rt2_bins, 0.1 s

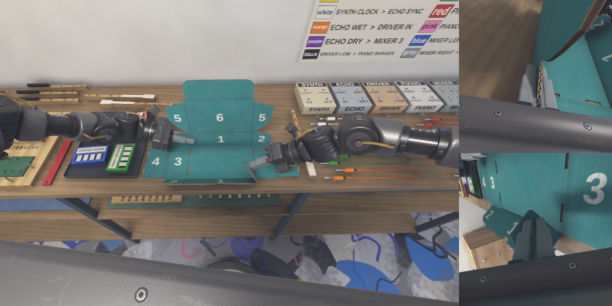R 466 -27 54, 2 76 -65, 31 -62 -72, 6. L 556 198 35, 12 -93 -34, -99 -14 3, 3. Base. Head 7 55. Camera 121 9 599, 57 7 -82, 12 -99 0

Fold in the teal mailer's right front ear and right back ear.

0 135 113 128 130 136 123 237 128 128 128 128 128 128 254 128 128 128 128 128
